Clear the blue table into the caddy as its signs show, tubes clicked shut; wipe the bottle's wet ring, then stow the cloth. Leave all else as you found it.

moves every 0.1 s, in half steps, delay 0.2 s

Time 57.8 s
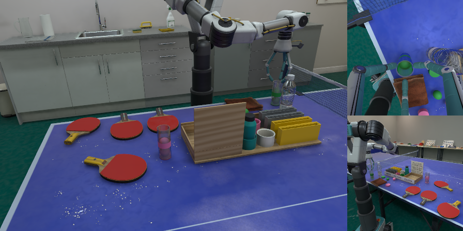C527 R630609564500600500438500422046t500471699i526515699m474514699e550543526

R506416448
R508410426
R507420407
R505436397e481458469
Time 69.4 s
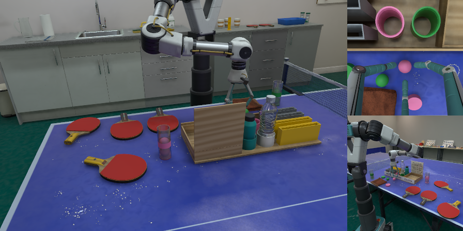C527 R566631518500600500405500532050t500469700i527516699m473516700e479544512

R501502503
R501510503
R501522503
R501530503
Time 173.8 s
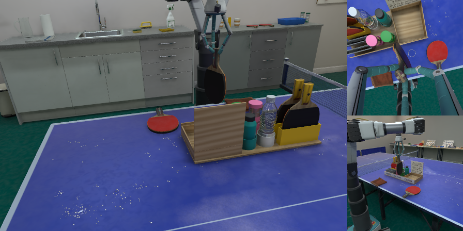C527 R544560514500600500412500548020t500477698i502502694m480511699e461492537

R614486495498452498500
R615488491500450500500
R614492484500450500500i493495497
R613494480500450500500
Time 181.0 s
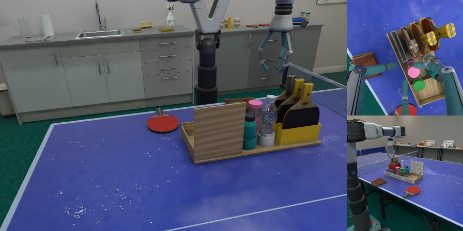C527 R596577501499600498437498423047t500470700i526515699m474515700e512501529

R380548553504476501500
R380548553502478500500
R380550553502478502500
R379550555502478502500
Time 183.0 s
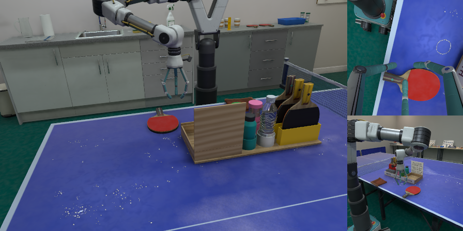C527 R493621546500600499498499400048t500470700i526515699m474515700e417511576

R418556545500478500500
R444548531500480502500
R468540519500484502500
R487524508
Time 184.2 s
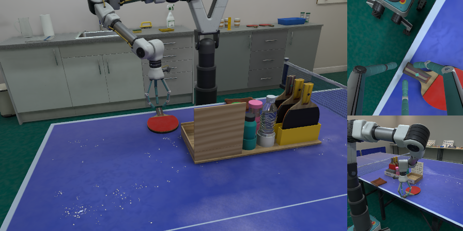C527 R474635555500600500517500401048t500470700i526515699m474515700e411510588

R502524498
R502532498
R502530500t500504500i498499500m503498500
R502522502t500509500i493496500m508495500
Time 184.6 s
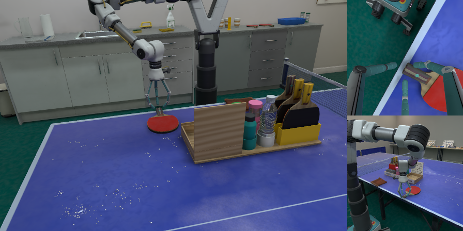C527 R475638555500600500517500401048t500470700i526515699m474515700e412512586

R502512502500500500500t500503500i498499500m502499500
Rt500506498i493496498m507496498
Rt500506498i491495498m509495497
Ri490495498m510495497
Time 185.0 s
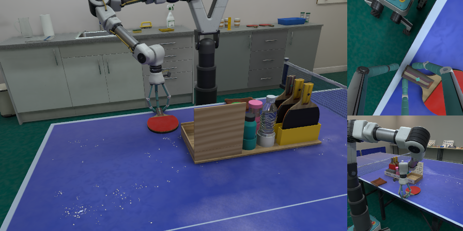C527 R474642555500600500517500401038t500476700i523513699m478513700e413513585

hold
hold
Ri492498498
hold
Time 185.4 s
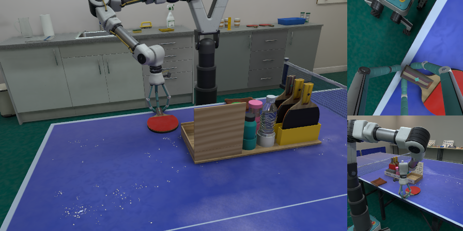C527 R475642555500600500517500401030t500482698i521510699m479509699e413513585

hold
hold
hold
R504498501
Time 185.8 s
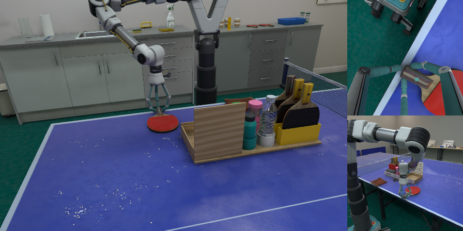C527 R475642555500600500517500401030t500482698i521509699m479509699e413513585

hold
hold
hold
hold
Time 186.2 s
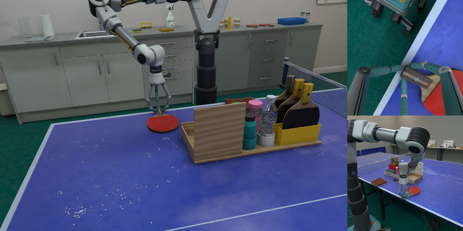C527 R475642555500600500517500401030t500482698i521509699m479509699e413513584

R502482502
R502464500
R502436498
R503412492
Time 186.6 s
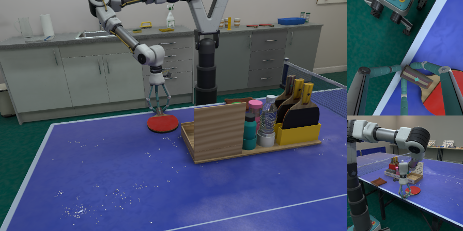C527 R475641555500600500517500401030t500482698i521509699m479509699e412512585

R505388485
R506374477
R508366465
R511368455
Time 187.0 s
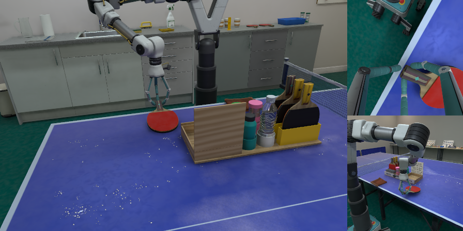C527 R475629553500600500517500401030t500482698i521509699m479509699e410509590

R514372441
R516380430
R518392416
R519404408e519486448
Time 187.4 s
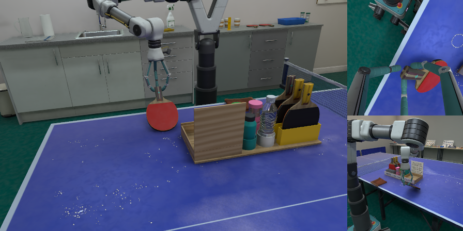C527 R476608546500600500517500401030t500482698i521509699m479509699e408505594

R518426406e524486441
R517444408e526486441
R516466426
R513480445
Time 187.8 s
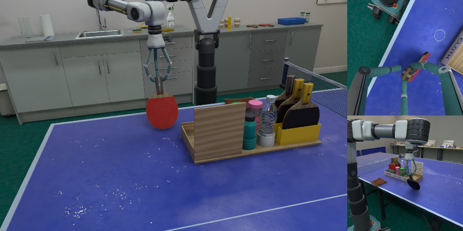C527 R479592532500600500517500401030t500482698i521509699m479509699e411503586

R509488469
R504492487
hold
hold
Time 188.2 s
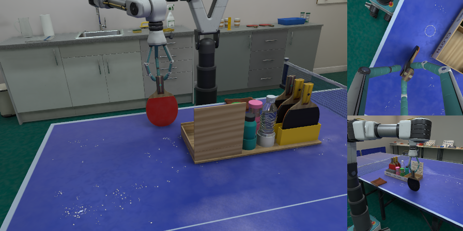C527 R481588520500600500517500401030t500482698i521509699m479509699e415502578

hold
R502498502
hold
hold
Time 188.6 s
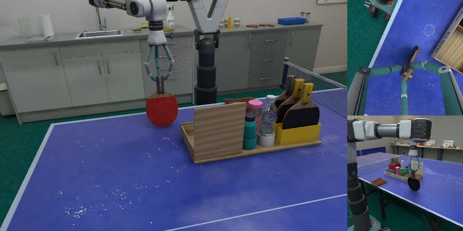C527 R481588520500600500517500401030t500482698i521509699m479509699e415502578

hold
hold
hold
hold
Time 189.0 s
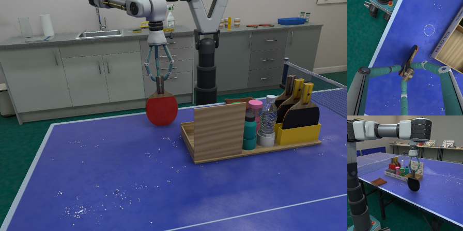C527 R481588520500600500517500401030t500482698i521509699m479509699e415502578

hold
hold
R502492502
R502488502t500506498i484494495m516494495
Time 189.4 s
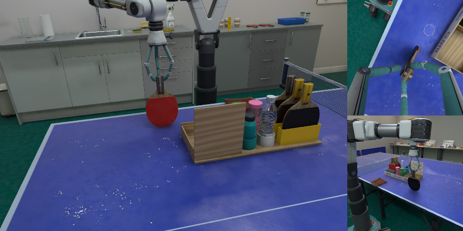C527 R481588520500600500517500401030t500482698i521509699m479509699e415502578

R502482502500502500500t500515494i474488490m526488490
R502478502t500517494i469486488m531486488
R504478503500508500500
R504478503500512500500t500509497m531489488
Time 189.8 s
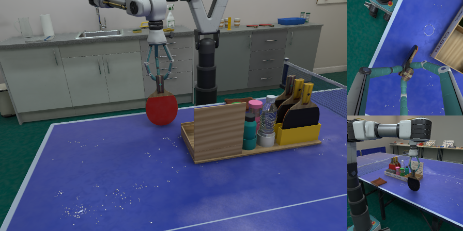C527 R481587520500600500517500401022t500490695i521505698m480505698e415501578

R508480503500520500500
R512480502500528500500i469490488
R520480503500536500500
R528480503500540500500
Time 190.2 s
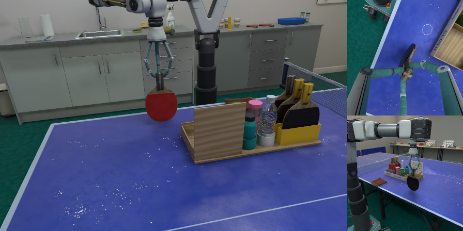C527 R481584520500600500511500401021t500491695i521505698m480505698e415501578

R538482502500544500500m531490488
R546482502500548502500
R555482501500550502500t500508497
R561480500500550500500e525492461
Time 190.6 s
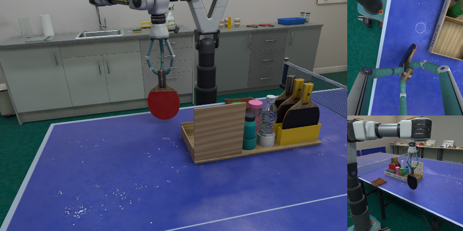C527 R485581520500600500486500401021t500491695i521505698m480505698e417501574

R565480501498548500500e527490462
R567480501498548500500m532490488e529488458
R571482502500550500500i469491488
R573482502500550500500m532491488
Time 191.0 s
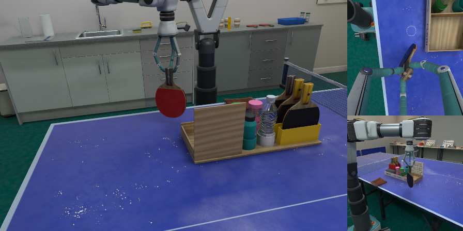C527 R495578519500600500459500409021t500491695i521505698m480505698e422499567

R575480500500550500500i468491488
R577480501500550500500
R579480503500550500500
R579482503498550500500
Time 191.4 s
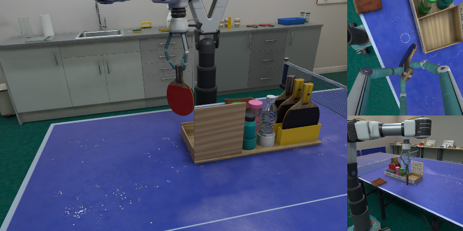C527 R507576519500600500435500424021t500491695i521505698m480505698e430498558

R581482501498550500500
R581482501498550500500
R583482502500550500500e556488457
R583482502500550500500
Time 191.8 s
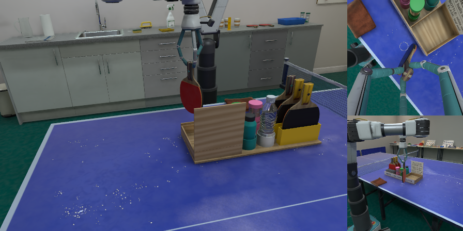C527 R518574519500600500418500442021t500491695i521505698m480505698e436497552

R583482503500550500500
R583480502498550498500m533492488
R583482502498550498500i468492488
R583482502498550500500
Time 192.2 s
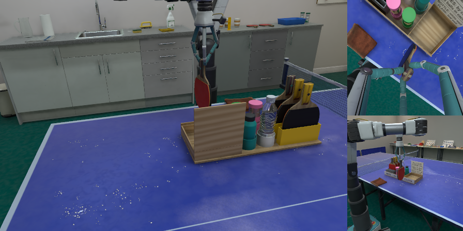C527 R531571519500600501405500468021t500491695i521505698m480505698e447495544

R583484502500550500500t500507498i467492488
R583482502500550500500
R583484502500550500500
R583482502500548500500
